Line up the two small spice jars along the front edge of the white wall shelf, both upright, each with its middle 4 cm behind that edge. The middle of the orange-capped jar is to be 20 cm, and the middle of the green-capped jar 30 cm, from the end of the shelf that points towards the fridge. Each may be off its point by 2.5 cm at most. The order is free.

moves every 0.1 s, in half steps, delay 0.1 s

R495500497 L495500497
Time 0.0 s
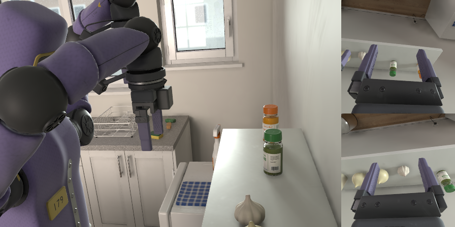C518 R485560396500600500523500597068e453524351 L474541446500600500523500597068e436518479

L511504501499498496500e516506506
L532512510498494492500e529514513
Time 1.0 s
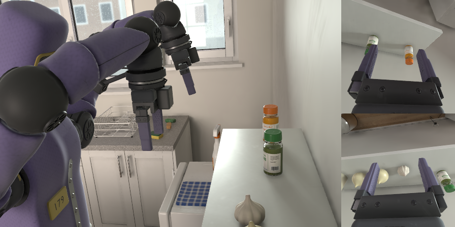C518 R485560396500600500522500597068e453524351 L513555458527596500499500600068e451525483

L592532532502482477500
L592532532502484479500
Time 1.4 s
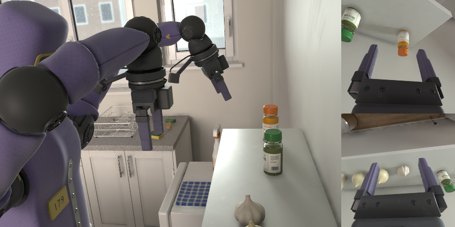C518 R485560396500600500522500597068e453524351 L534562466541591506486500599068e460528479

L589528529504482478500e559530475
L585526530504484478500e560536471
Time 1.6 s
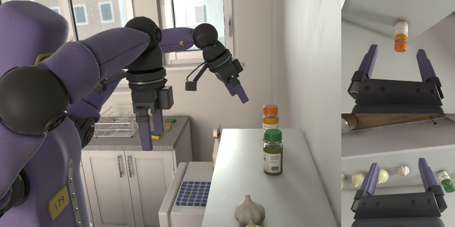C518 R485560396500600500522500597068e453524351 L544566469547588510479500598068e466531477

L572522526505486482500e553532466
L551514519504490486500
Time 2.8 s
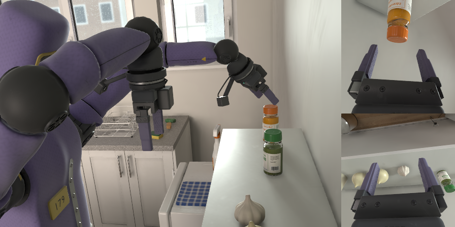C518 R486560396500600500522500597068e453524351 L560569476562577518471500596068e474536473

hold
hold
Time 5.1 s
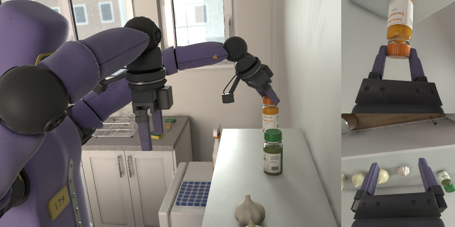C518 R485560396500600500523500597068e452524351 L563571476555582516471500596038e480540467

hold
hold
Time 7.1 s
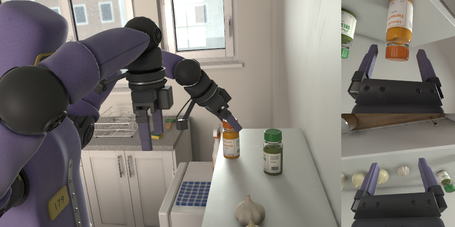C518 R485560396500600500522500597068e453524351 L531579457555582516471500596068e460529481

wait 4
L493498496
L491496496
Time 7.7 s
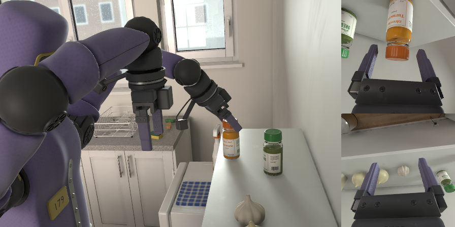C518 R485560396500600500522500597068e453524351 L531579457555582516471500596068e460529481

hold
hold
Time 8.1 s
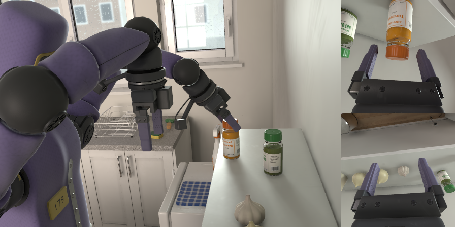C518 R485560396500600500522500597068e453524351 L531578456555582516471500596068e460529482

L478472489500504500500
L476456480500516500500
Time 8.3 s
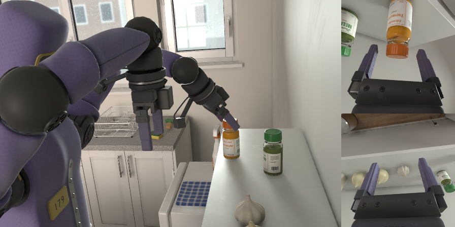C518 R486560396500600500522500597068e453524351 L529576456555582516472500596068e458528482

L480450466500526500500
L501458452500530500500
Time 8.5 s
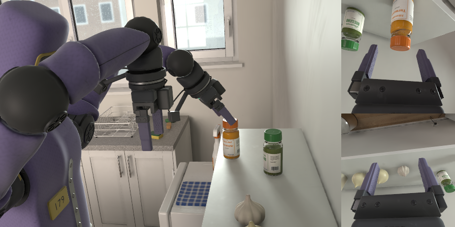C518 R485560396500600500522500597068e453524351 L527572453556582512479500598068e457528483

L527474441500532500500
L544490436500532500500
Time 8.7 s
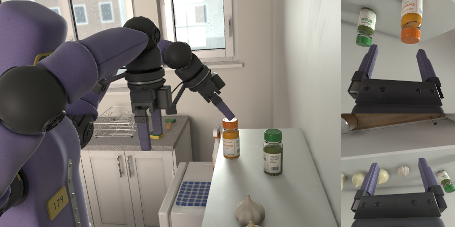C518 R485560396500600500522500597068e453524351 L530567446557582503494500600068e459526479

L551498438500532500500e553514466
L545504446499530498500e553524473
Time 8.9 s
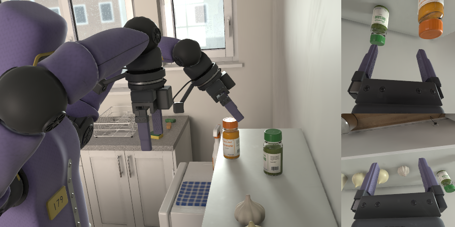C518 R486560396500600500523500597068e453524351 L536567439557582497506500600068e464527476

L537506454499526498500e545528477
L526506466499520498500e540526480
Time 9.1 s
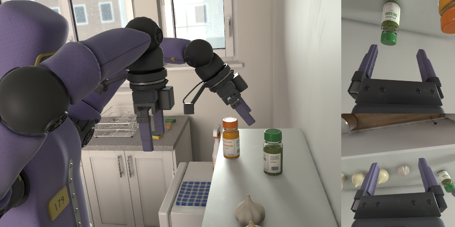C518 R486560396500600500523500597068e453524351 L541568434556582491516500599068e469530473

L516504475499514498500e531520483
L506502486499508498500
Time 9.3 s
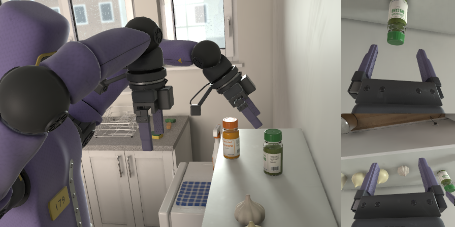C518 R485560396500600500522500597068e453524351 L543568432556582488521500598068e472532472

hold
L495500497
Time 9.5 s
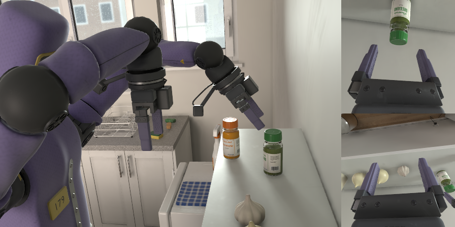C518 R485560396500600500522500597068e452524351 L544569431556582487523500597068e472532472

hold
L499502498
L513520496
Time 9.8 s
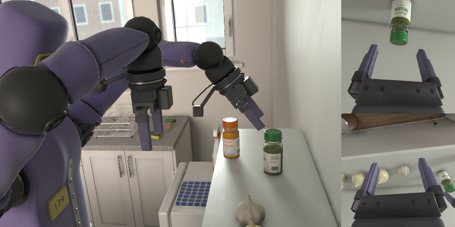C518 R485560396500600500523500597068e453524351 L544569431556582487523500597068e472533472

L525536493500500500481
L526540491
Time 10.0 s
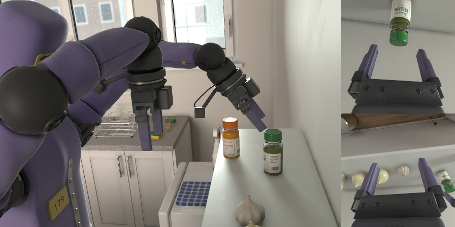C518 R485560396500600500522500597068e453524351 L546572431556582487523500597068e475534470

L521534492
L509518495
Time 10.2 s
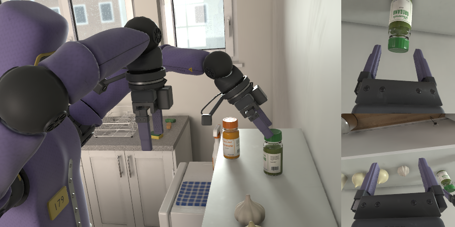C518 R486560396500600500522500597068e453524351 L550576430556582487523500597049e477536468

hold
L493498498
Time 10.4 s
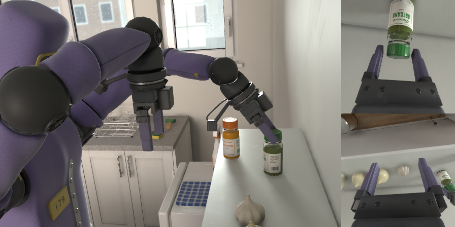C518 R486560396500600500522500597068e452524351 L551578430556582487523500597049e477536468

L493498498502500499460
L495498497502500499460
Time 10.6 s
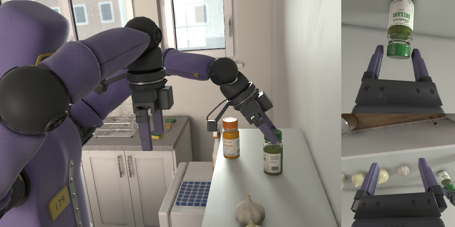C518 R485560396500600500522500597068e452524351 L551578430556582487523500597049e477536468

L496500499500500500460
L496500499500500500460
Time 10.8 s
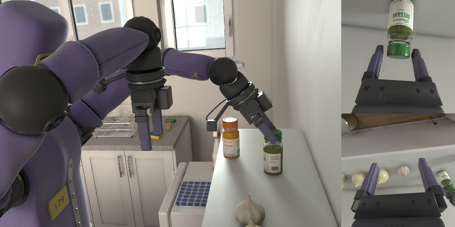C518 R485560396500600500522500597068e453524351 L551578430556582487523500597040e477536468

L495500497500500500490
L495500497500500500490
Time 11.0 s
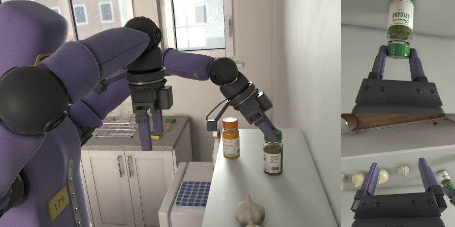C518 R485560396500600500523500597068e453524351 L551578430556582487523500597038e477536468

L495494497500500500490
L495472497
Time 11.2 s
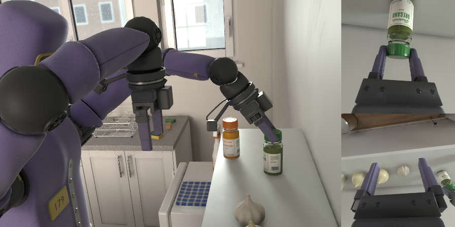C518 R485560396500600500522500597068e453524351 L551578430556582487523500597038e477536468

L495452497
L493462498
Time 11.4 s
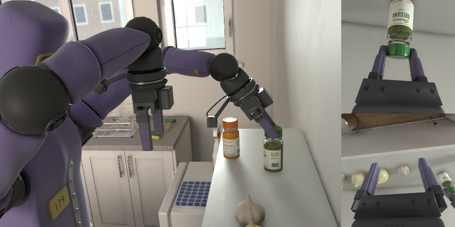C518 R486560396500600500522500597068e453524351 L551574430556582487523500597038e477536467

hold
hold
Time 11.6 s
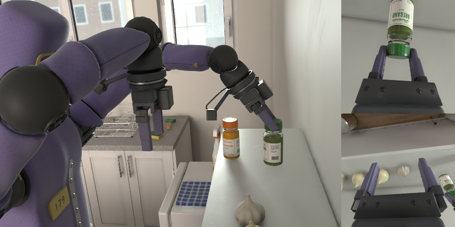C518 R485560396500600500522500597068e452524351 L551571430556582487523500597038e476534467

hold
hold
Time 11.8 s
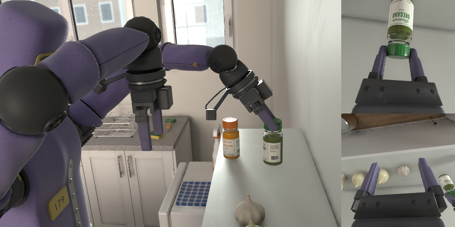C518 R485560396500600500522500597068e452524351 L551571430556582487523500597038e476534467

hold
hold
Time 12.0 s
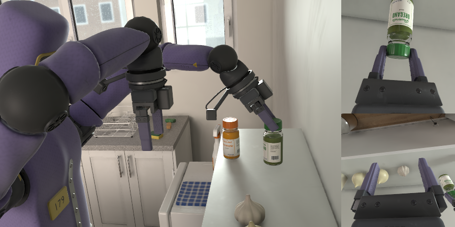C518 R485560396500600500522500597068e453524351 L551571430556582487523500597038e476534467

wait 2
L473498499
L451498503
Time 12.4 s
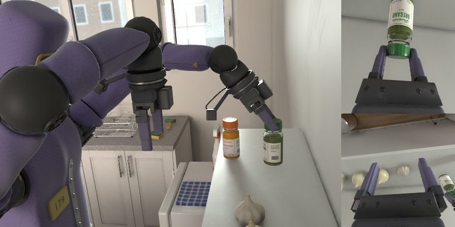C518 R485560396500600500522500597068e452524351 L550571430556582487523500597038e475534468

L431498505
L419498506
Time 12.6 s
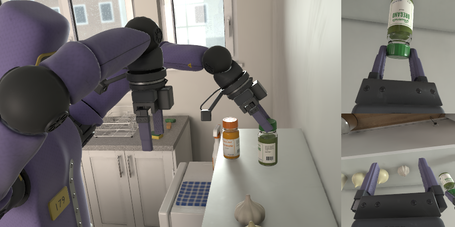C518 R486560396500600500523500597068e452524351 L545571430556582487523500597038e471532472

L414500505
L420506504e470504535
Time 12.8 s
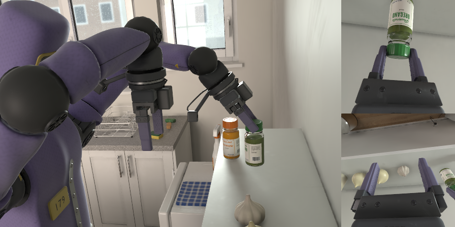C518 R485560396500600500522500597068e452524351 L538571431556582487523500597038e469531475

L442520502
L468532498
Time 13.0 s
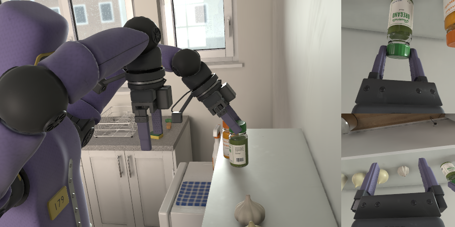C518 R485560396500600500522500597068e453524351 L528572432556582487523500597038e464532481

L487530497
L493520498500500500530
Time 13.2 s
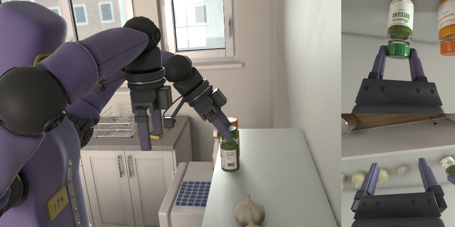C518 R485560396500600500523500597068e453524351 L526576432556582487523500597038e464533481

L495512497
L494506500
